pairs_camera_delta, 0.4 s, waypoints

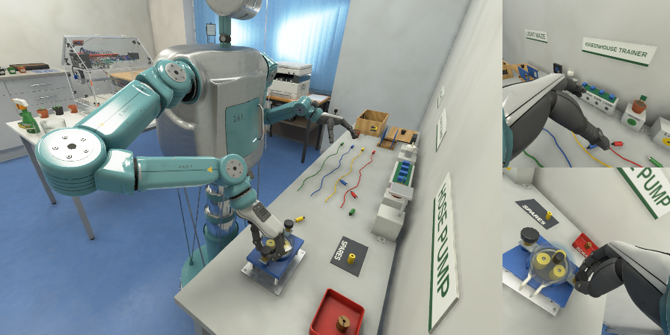R 35 204 588, -4 87 49, 81 31 -49, 19, tips 15 31 124, 24 65 125, 6 65 125. L 388 -125 1002, 31 91 -29, -94 24 -26, 96, tips 15 12 123, 21 -106 124, 4 -106 125. Base. Camera 575, 4 -87 -49

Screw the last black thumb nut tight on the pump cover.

R: position x=+0 y=+0 z=+0 rotation rx=-1.0 ry=+27.2 rz=+15.5 grip=+1 thumb thumb_x=-1 thumb_y=+0 thumb_z=+0 index index_x=+0 index_y=+1 index_z=+0 middle middle_x=+0 middle_y=+1 middle_z=+0 | L: position x=+0 y=+0 z=+0 | base forward=+0 left=+0 turn_left=+0.0
